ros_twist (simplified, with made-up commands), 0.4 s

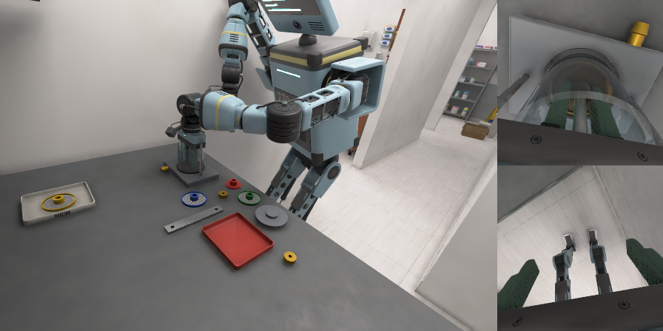R 359 -71 118, 0 0 -100, 0 -100 0, 110. L 555 98 43, 0 0 -100, 28 -96 0, 24. Base. Camera 748 882 461, -43 -78 -46, -90 42 12

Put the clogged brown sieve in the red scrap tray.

right_twist: {linear: {x: 0.000, y: 0.000, z: 0.000}, angular: {x: 0.00, y: 0.00, z: 0.00}}
right_gripper: {position: 0.110}
left_twist: {linear: {x: 0.001, y: 0.000, z: 0.155}, angular: {x: 0.00, y: 0.00, z: 0.00}}
left_gripper: {position: 0.000}
cmd_vel: {linear: {x: 0.000, y: 0.000}, angular: {z: 0.000}}
